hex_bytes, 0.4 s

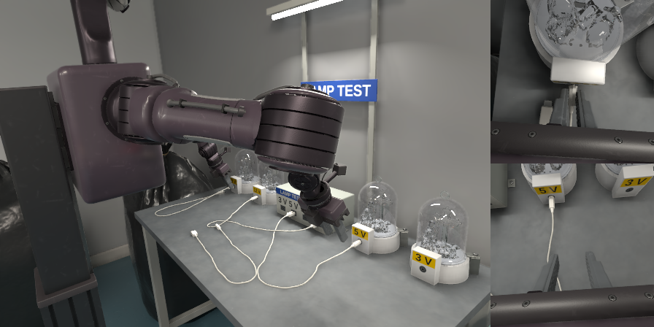R 198 396 734, 40 88 27, 57 0 -82, 37. L -108 486 1420, 39 91 17, 56 -8 -83, 11. Base. Camera 1329, -2 26 96, 100 7 0

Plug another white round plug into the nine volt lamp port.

7FE8017FE800800800A8C821823809A3E7ED923FFF8028007FD
